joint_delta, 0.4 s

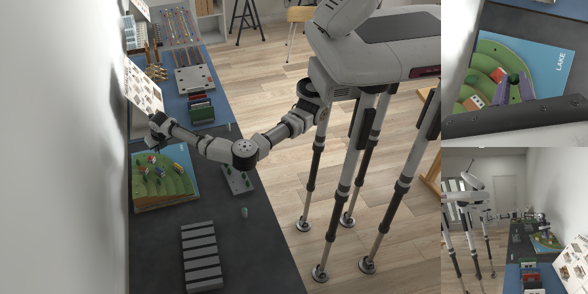R joints -40 89 84 81 -95 -71 16, 886 -83 109, 23 -36 -90, -83 -56 1, 18. Torso joints 603. Base. Camera 637 1021 1084, -2 -74 -68, -99 10 -8

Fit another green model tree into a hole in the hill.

R651506518274490520551482 T498 B500500500
